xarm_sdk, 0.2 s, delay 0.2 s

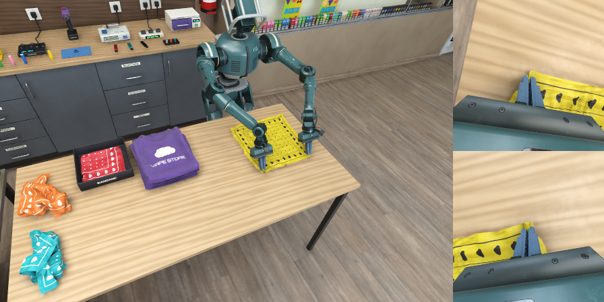R 686 -161 23, 42 -1 -91, 0 -100 1, 3. L 686 140 23, 42 -1 -91, -1 -100 1, 3. Base. Camera 1424 -791 1102, -61 34 -72, 43 90 6
right.set_servo_cartesian([686.1, -160.6, 23.1, 179.4, -24.8, 0.0])
right.set_gripper_position(22)
left.set_servo_cartesian([686.3, 140.3, 22.8, 179.4, -24.9, -0.1])
left.set_gripper_position(21)
base.move(0.0, 0.0, 0.0)

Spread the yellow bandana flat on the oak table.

right.set_servo_cartesian([686.1, -163.6, 27.8, 179.2, -24.7, 0.3])
right.set_gripper_position(199)
left.set_servo_cartesian([686.3, 143.7, 27.4, 179.7, -24.8, -0.4])
left.set_gripper_position(200)
base.move(0.0, -0.2, 0.0)
